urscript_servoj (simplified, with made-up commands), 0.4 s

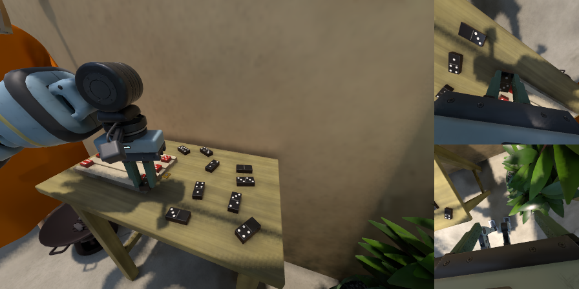R joints 161 43 -73 106 -61 115 -108, 484 -209 174, 0 0 -100, 0 -100 0, 110. L joints 144 61 -72 121 106 -109 87, 481 286 55, 0 0 -100, -41 91 0, 23. Torso joints 77. Base. Camera 313 34 297, 80 33 -50, 38 -92 0
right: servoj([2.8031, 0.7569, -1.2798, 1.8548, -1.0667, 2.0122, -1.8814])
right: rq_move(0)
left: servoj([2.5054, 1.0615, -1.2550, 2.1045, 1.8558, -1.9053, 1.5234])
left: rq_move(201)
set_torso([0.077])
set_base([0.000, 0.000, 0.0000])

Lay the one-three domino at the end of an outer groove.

left: servoj([2.5002, 1.1492, -1.2531, 1.9879, 1.8000, -1.9401, 1.6297])
left: rq_move(255)
